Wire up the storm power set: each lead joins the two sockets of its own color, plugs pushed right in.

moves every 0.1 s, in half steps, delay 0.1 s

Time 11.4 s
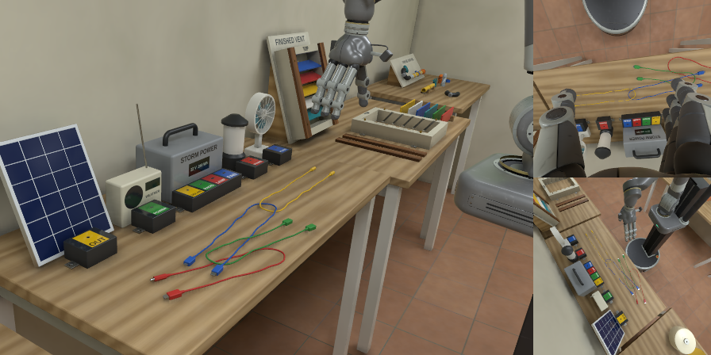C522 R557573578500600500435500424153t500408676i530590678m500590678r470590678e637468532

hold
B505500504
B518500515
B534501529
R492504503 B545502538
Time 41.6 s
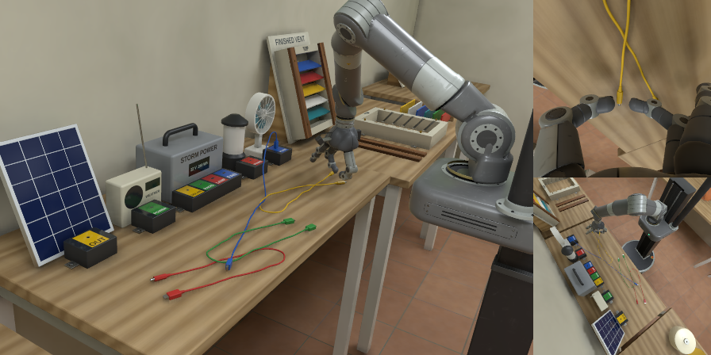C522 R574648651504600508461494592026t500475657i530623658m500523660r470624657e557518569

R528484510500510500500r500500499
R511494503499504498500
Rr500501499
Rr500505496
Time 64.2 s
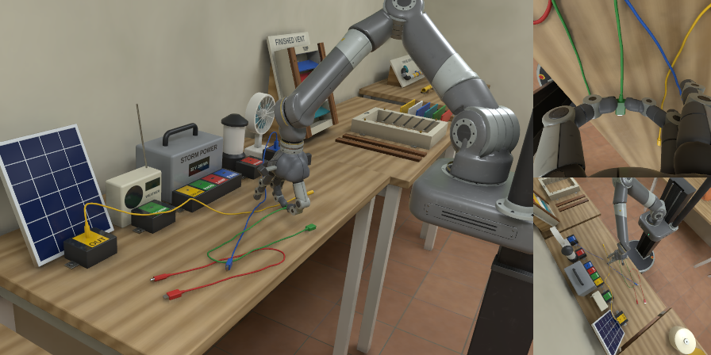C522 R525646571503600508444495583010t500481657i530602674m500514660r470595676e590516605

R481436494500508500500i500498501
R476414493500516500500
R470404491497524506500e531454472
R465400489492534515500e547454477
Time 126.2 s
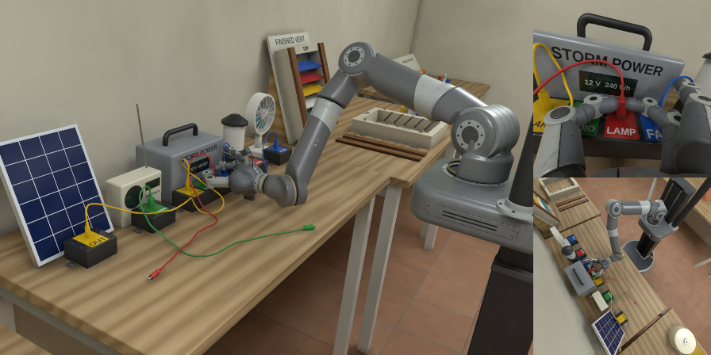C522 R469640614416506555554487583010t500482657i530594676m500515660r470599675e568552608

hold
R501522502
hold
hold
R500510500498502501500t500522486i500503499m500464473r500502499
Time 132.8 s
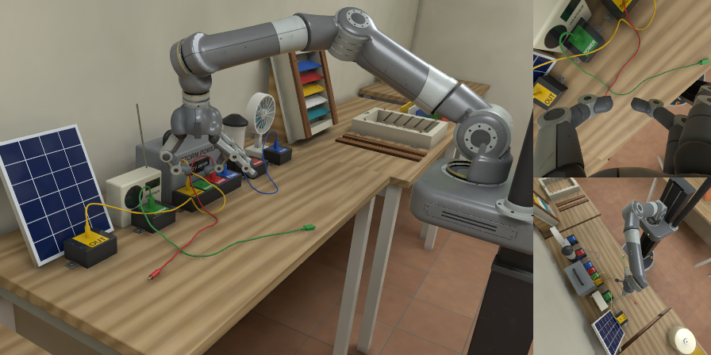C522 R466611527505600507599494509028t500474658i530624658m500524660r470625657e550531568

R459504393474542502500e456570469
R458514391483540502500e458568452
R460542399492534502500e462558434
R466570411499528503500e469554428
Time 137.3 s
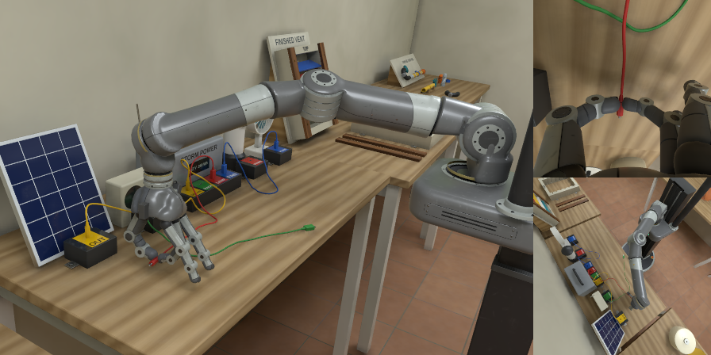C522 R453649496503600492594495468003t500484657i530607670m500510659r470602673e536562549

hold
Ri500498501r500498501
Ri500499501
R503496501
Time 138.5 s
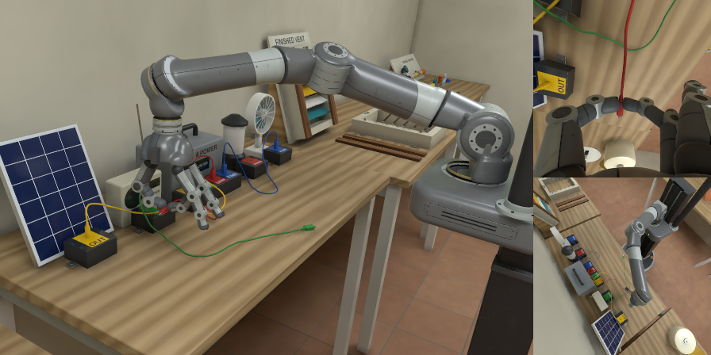C522 R457617508503600493598495480003t500484657i530607671m500510659r470595676e543543562

R540476605519468497500e530470561
R542494609526464498500e528478557
R542502604533462498500e532476551
R543502602537462501500e534472547
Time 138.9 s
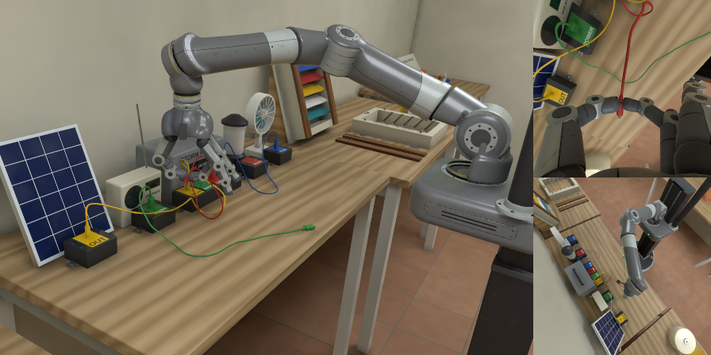C522 R465612528503600507600496501003t500484657i530607671m500510659r470595676e548538573

R542502600539462504500e541470551
R541504598539462509500e547470554
R542504596541462512500e553472558
R542504596542462514500e557476560
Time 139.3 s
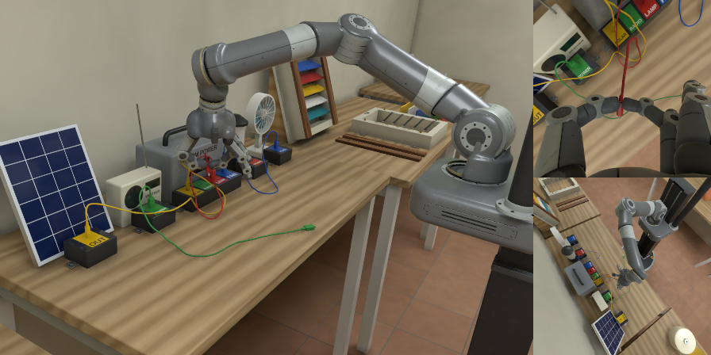C522 R474613550493594534596497529003t500484657i530607671m500510659r470595676e557532585

R541504594539464518500e563482564
R542504596538464520500e571488569
R542504596538464525500e577496572
R541504594535466527500e584506573
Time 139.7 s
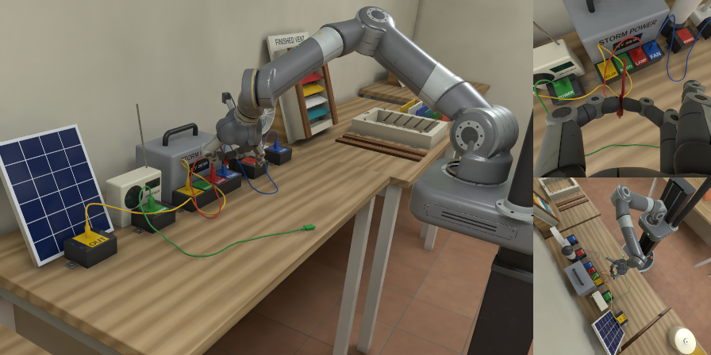C522 R483613575464575556582497557002t500484657i530607671m500510659r470595676e576528604

R540506588530470527500e585516570
R535504583528474526500e586522568
R533504580525476525500e588528562
R532504578521478527500e591534556
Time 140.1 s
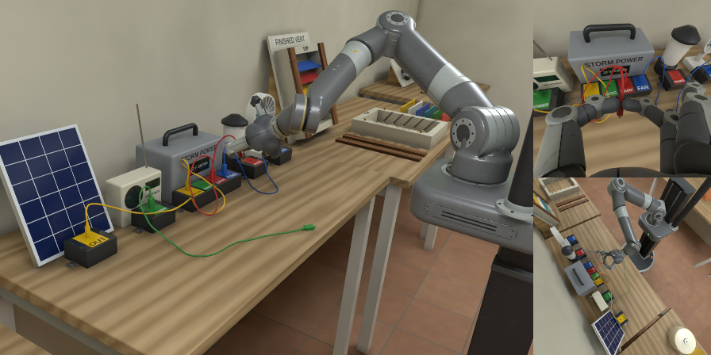C522 R491614594438552559568497573003t500484657i530607671m500510659r470595676e595533619

R532502576519480526500e594534549
R531502579518482525500
R531502583518484525500
R534504586516484526500e586514520
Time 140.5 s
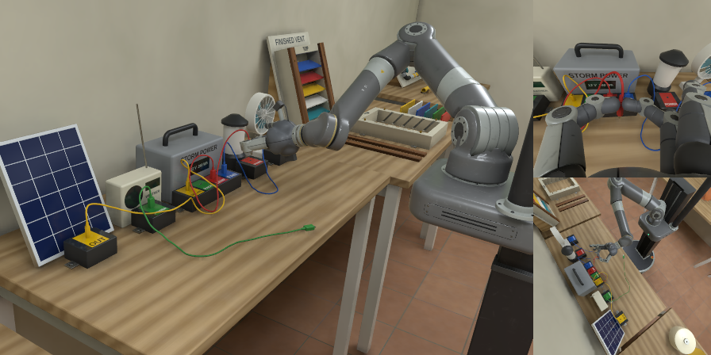C522 R497614609424533556559498581003t500484657i530607671m500510659r470595676e611537626

R539504599516488526500e583510515
R542504613515490524500
R541508619510494519500
R533514618508498514500
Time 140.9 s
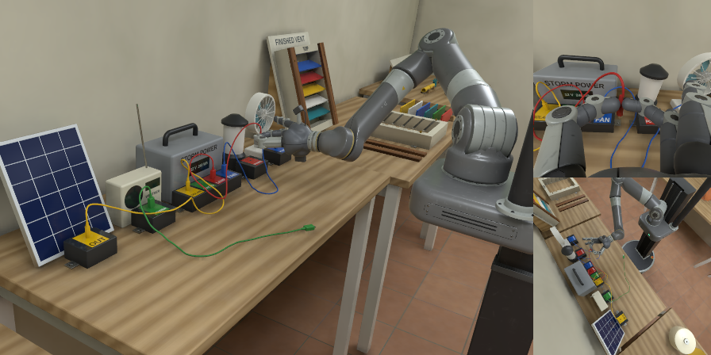C522 R506615633414511550551498586003t500484657i530607671m500510659r470595676e634542630

R511530605
R486546589502500504500
R468554560e466544513
R463552538e461544512
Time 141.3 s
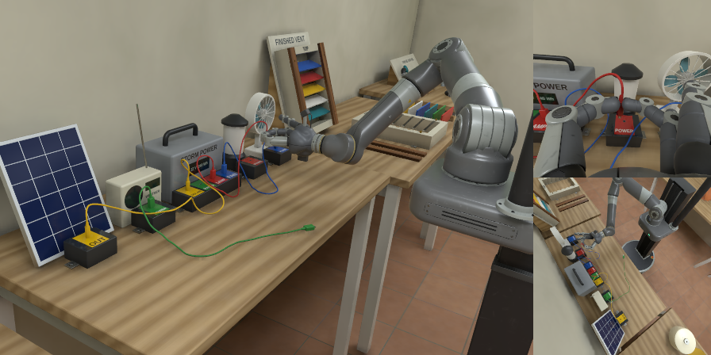C522 R508621653414505550550499587003t500484657i530607671m500510659r470595676e636548632

R464540522
R474530514
R486516508
hold
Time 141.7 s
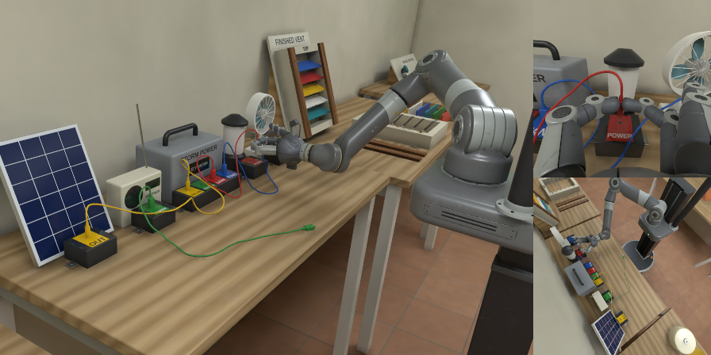C522 R501631659414505550550499587003t500484657i530607671m500510659r470595676e629557634

hold
hold
R496514505
R490530510
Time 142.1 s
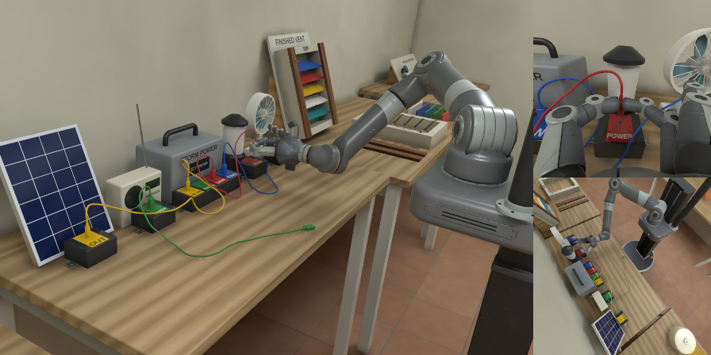C522 R500631659414505550550499586003t500484657i530607671m500510659r470595676e628558634

R486534512
R487526509
R489518506t500524484i500501499m500463470
R493510504
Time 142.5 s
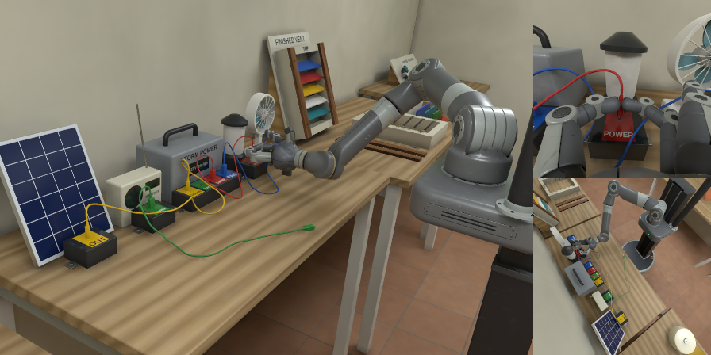C522 R497638662414505550550499586003t500484657i530607671m500510659r470595676e625563635

R499506503
R502504499i500497501m500463469
R504502498t500524483i500496502
R502502499i500495503
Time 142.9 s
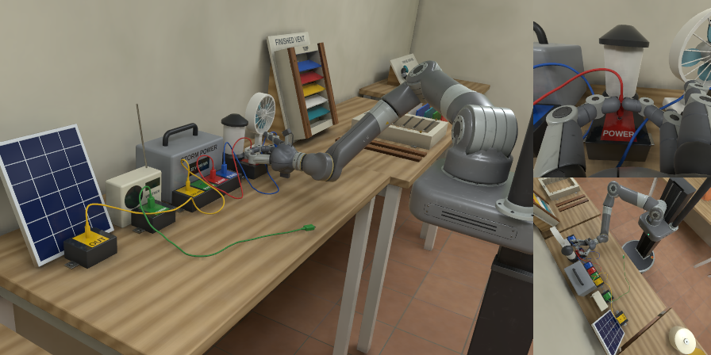C522 R497639662414505550550499586002t500485657i530606671m500510660r470595676e625564635

Ri500494503m500462468
hold
R500502500
R500508500t500525483i500496501
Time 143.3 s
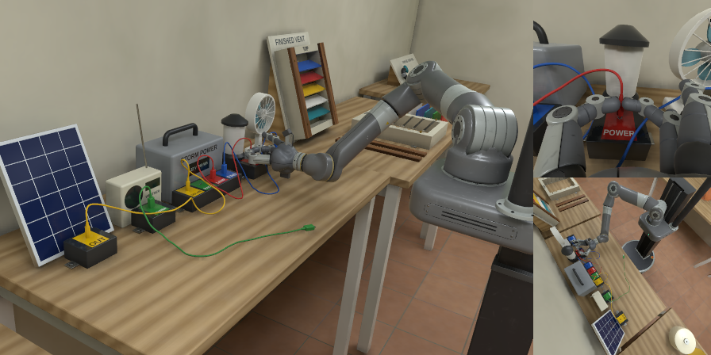C522 R497639662414505550550499586002t500485657i530599674m500510660r470595676e625564635

R500514500
R500516500i500496501
R500518500
R500520500
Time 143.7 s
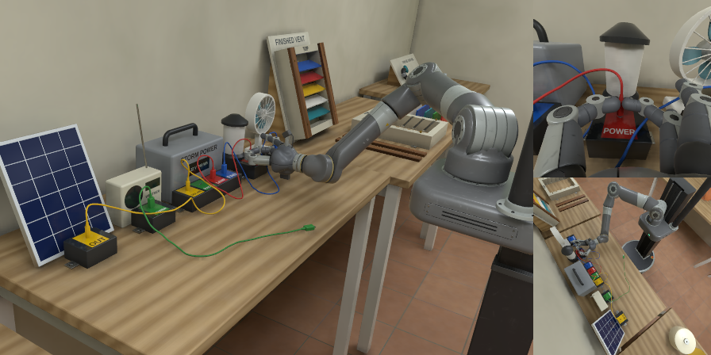C522 R497640662414504550550498586002t500485658i530595676m500510661r470595676e624566635

R500520500
hold
R498514501
hold
hold
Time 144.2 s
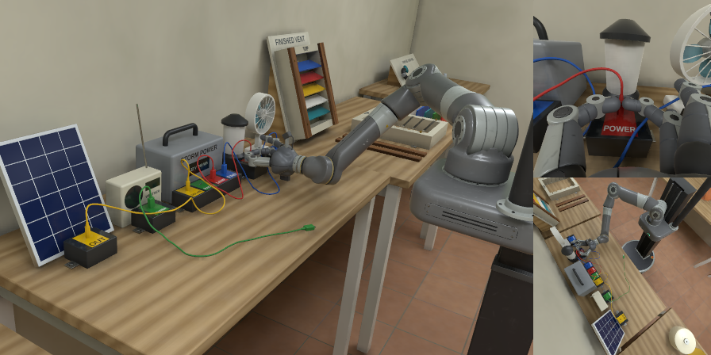C522 R497641662414504550550498586002t500485658i530594676m500510661r470595676e624566635

R500506500t500522484i500503499m500465471r500503499
R500500500t500511492i500512494m500481485r500514493
R500498500t500497499i500522488m500502497r500519489
R500496500502500499500t500492500i500521487m500510499r500521487
R498490501509500495500t500491501i500516489m500512500r500518487
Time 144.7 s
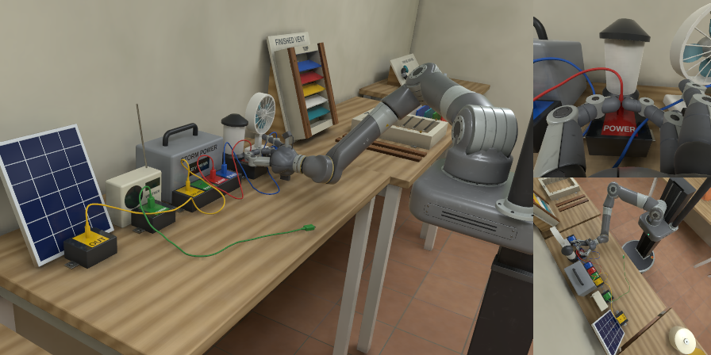C522 R497641662414505550550499586004t500484657i530609669m500511659r470609669e625565635

R504482498514500492500t500492501i500515488m500512501r500513490
R523484488511500494500t500497500m500504500r500506495
R548488472i500506495r500504496
R570488458499500498500t500501500i500499500m500498500e546472498
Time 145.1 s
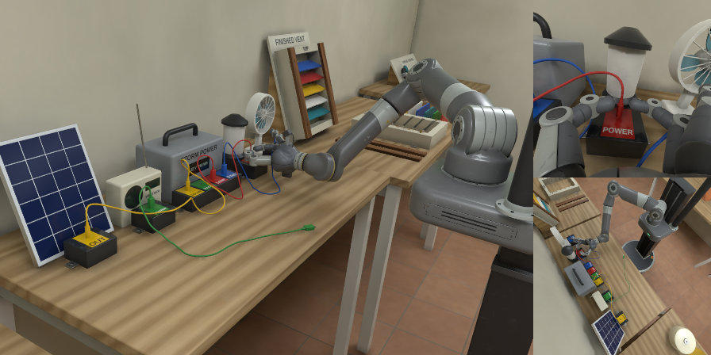C522 R501638659414505551550490586023t500476658i530626656m500522660r470623659e628561634

R584480449497500495500t500497500i500498501m500503500e560456493
R585460443489498483500e594428481
R575440442482494471500e607396463
R551430450482488466500e580368446
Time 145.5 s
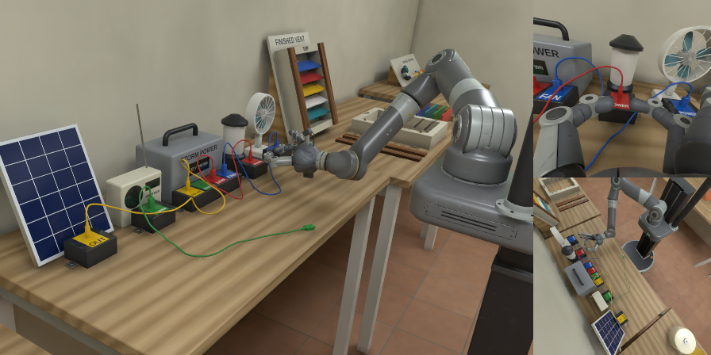C522 R518632649415516550549491587026t500475658i530624657m500524660r470624657e646546630

R524432460481486465500e543356432
R511440465481486465500e517358421
R510450463485484467500e492366413
R509460461488484468500e475378411
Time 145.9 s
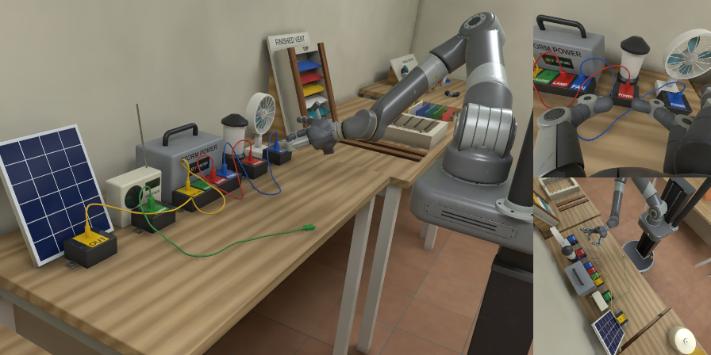C522 R524619639418543538538492592028t500474658i530624657m500525660r470624657e651516614

R509466461488486468500e468392410
R510472456487484464500e458402404
R512480446489482458500
R511486440489478454500
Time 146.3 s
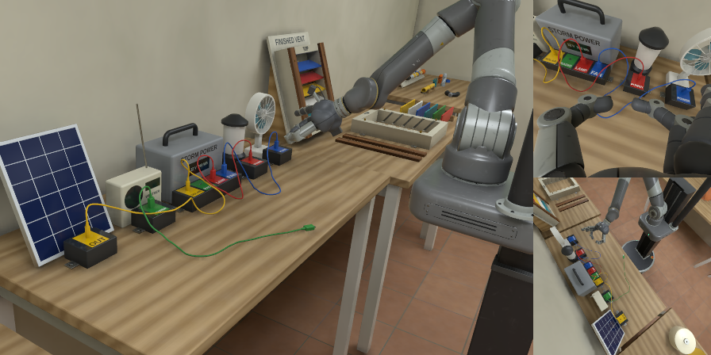C522 R527613630429566524525492597028t500474658i530624657m500525660r470624657e642494593

R512490433489476449500
R515494426491474446500
R514494424496472446500e429468427
R514494424499470446500
